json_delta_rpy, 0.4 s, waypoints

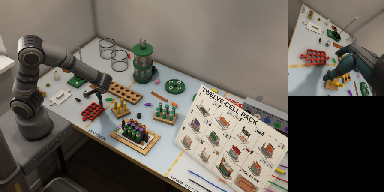R 344 -120 947, 0 0 -100, 64 76 0, 76, tips 13 -5 105, 17 83 105, 4 84 105. Base. Camera -459 -913 2029, 60 40 -69, 56 -83 0

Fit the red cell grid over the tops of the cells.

{"arm": {"position": {"x": -2.2, "y": 43.4, "z": -22.6}, "rotation": {"roll": 0.1, "pitch": 0.0, "yaw": 29.2}, "thumb": {"thumb_x": -0.1, "thumb_y": 0.9, "thumb_z": 0.1}, "index": {"index_x": 0.1, "index_y": 0.2, "index_z": 0.2}, "middle": {"middle_x": 0.0, "middle_y": -0.5, "middle_z": 0.0}}}
